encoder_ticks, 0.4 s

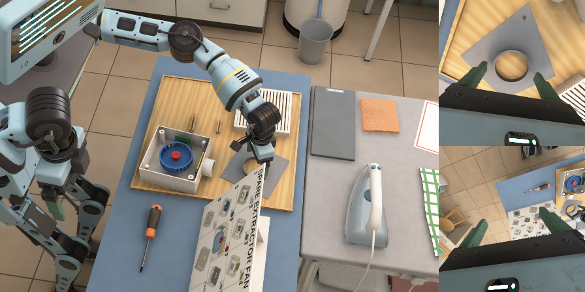R joints 27 137 29 91 142 -111 23, 329 -375 529, 0 0 -100, 0 100 0, 110. L joints 113 8 -113 47 -74 73 -115, 642 116 45, -1 0 -100, -48 88 0, 100. Torso joints 435. Base. Camera 686 -894 1434, -9 60 -80, 98 21 4
2353,3607,2377,3087,3668,784,2314,110,3331,2137,767,2577,1204,2884,743,100,435,0,0,2048

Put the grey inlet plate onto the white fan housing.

2353,3607,2377,3087,3668,784,2314,110,3307,2123,764,2551,1195,2872,730,100,435,0,0,2048
